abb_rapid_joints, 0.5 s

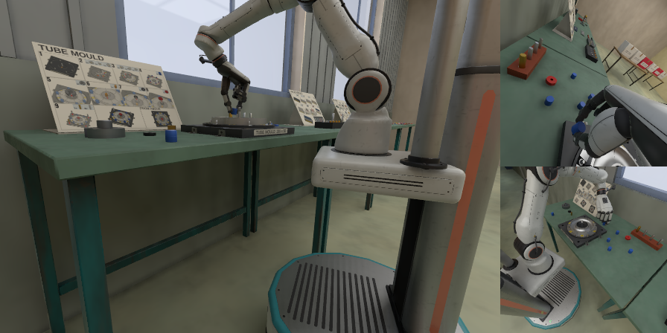R joints 8 25 84 -68 112 91, 576 -203 914, 2 -1 -100, -65 -76 0, 7, tips 23 47 176, 34 86 179, 9 64 89, -14 61 79, -31 60 72. Torso joints 378. Base. Camera 135 793 888, 33 -92 -21, -94 -34 3
MoveAbsJ [8.3,25.3,83.7,-67.7,111.9,91.2], vmax, fine, tool0;
g_MoveTo 6.8;
Set_thumb [22.9,46.9,176.0];
Set_index [33.9,85.8,178.6];
Set_middle [9.3,64.2,89.3];
Set_ring [-14.0,60.7,79.3];
Set_little [-31.3,59.9,72.0];
Set_torso [377.9];
Set_base [0.0,0.0,0.0];

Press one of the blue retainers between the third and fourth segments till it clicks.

MoveAbsJ [3.6,26.8,83.5,-65.9,118.8,97.7], vmax, fine, tool0;
g_MoveTo 0.0;
Set_thumb [31.4,79.7,163.4];
Set_index [27.3,55.4,165.7];
Set_middle [9.3,64.3,89.2];
Set_ring [-14.3,60.6,79.4];
Set_little [-30.9,59.8,72.0];
